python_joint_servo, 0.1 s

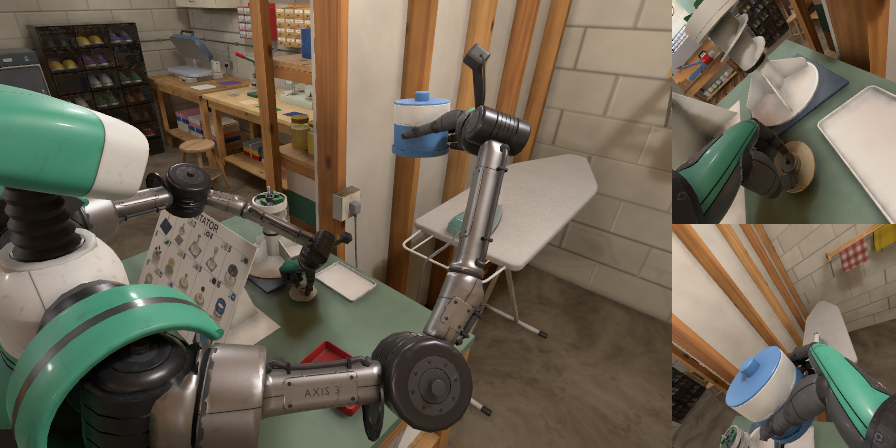R joints 81 39 -31 78 88 -66 58, 625 -152 522, 8 93 -37, 100 -9 -1, 91, tips 15 -11 123, 20 95 126, 3 95 126, -13 93 122, -28 94 107. L joints 90 13 -114 68 74 -96 147, 537 138 30, 1 1 -100, -3 -100 -1, 16, tips 15 -25 124, 16 -67 126, 6 -43 65, -9 -40 58, -21 -40 52. Torso joints 293. Base. Camera -12 -541 738, 61 61 -50, 71 -71 0
right.servo_j([1.408, 0.682, -0.542, 1.361, 1.530, -1.152, 1.015])
right.gripper.move(0.091)
right.move_thumb(0.015, -0.011, 0.123)
right.move_index(0.020, 0.095, 0.126)
right.move_middle(0.003, 0.095, 0.126)
right.move_ring(-0.013, 0.093, 0.122)
right.move_little(-0.028, 0.094, 0.107)
left.servo_j([1.572, 0.225, -1.994, 1.186, 1.292, -1.674, 2.565])
left.gripper.move(0.016)
left.move_thumb(0.015, -0.025, 0.124)
left.move_index(0.016, -0.067, 0.126)
left.move_middle(0.006, -0.043, 0.065)
left.move_ring(-0.009, -0.040, 0.058)
left.move_little(-0.021, -0.040, 0.052)
torso.move(0.293)
base.move(0.000, 0.000, 0.000)

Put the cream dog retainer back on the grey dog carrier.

right.servo_j([1.410, 0.682, -0.541, 1.362, 1.531, -1.153, 1.017])
right.gripper.move(0.076)
right.move_thumb(0.016, 0.024, 0.127)
right.move_index(0.020, 0.076, 0.127)
right.move_middle(0.004, 0.083, 0.125)
right.move_ring(-0.013, 0.089, 0.122)
right.move_little(-0.028, 0.095, 0.107)
left.servo_j([1.631, 0.260, -1.976, 1.251, 1.315, -1.716, 2.559])
left.gripper.move(0.001)
left.move_thumb(0.017, -0.041, 0.121)
left.move_index(0.018, -0.053, 0.122)
left.move_middle(0.006, -0.043, 0.064)
left.move_ring(-0.009, -0.041, 0.057)
left.move_little(-0.021, -0.041, 0.052)
